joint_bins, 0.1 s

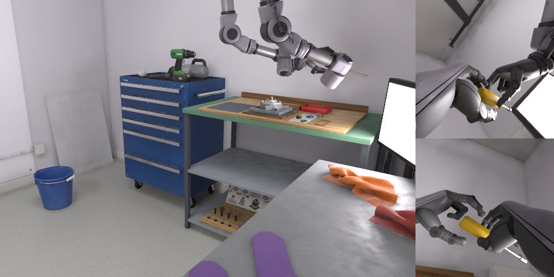R joints 10 -1 61 120 -59 -104, 520 -1 1138, 45 83 -34, 45 12 88, 22, tips 15 33 123, 23 71 125, 5 71 125, -12 43 56, -28 40 51. L joints 0 0 76 125 -55 -137, 497 25 1152, 77 -57 -30, -10 36 -93, 58, tips 15 -10 124, 24 -83 126, 5 -83 125, -11 -40 66, -27 -37 60. Torso joints 795. Base. Camera -324 -1410 1243, 17 94 -29, 99 -17 1

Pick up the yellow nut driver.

128 128 128 128 128 128 20 127 129 127 129 129 128 128 128 129 128 128 128 128 128 128 128 128 128 128 128 128 151 128 127 128 128 128 128 128 129 128 128 128 128 128 128 128 128 128 128 128
